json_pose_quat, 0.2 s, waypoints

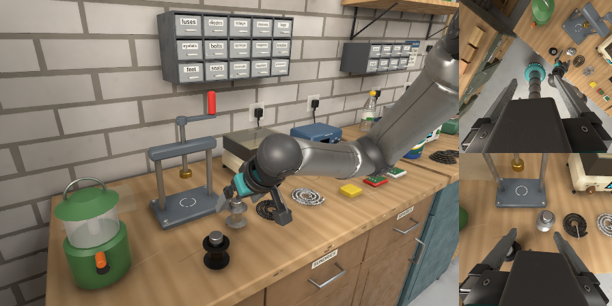R 373 -249 122, 40 -50 -77, -78 -63 0, 80. L 398 -44 524, 0 0 -100, 0 -100 0, 80. Camera 265 253 461, 23 -89 -39, -97 -24 0
{"right": {"position": [0.373, -0.249, 0.122], "rotation": [0.148, 0.848, -0.407, 0.305], "gripper": 0.080}, "left": {"position": [0.398, -0.044, 0.524], "rotation": [0.000, -1.000, -0.001, 0.001], "gripper": 0.080}}

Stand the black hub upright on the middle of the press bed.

{"right": {"position": [0.377, -0.200, 0.120], "rotation": [0.139, 0.860, -0.380, 0.310]}, "left": {"position": [0.398, -0.043, 0.524]}}
